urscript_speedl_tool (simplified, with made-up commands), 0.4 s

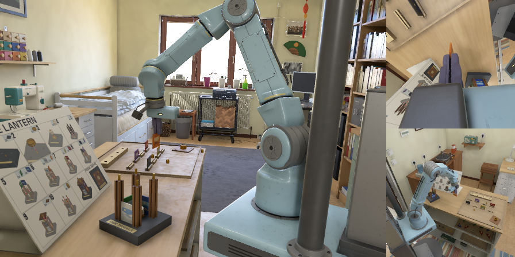R -113 223 1060, 7 98 18, 93 0 -36, 2. Base. Camera 413, 1 19 98, 100 -4 0

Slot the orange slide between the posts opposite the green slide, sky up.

speedl(in_tool([-0.213, 0.097, -0.065, -0.03, 0.02, 0.13]), a=5)
rq_move(255)
set_base([0.000, 0.000, 0.000])
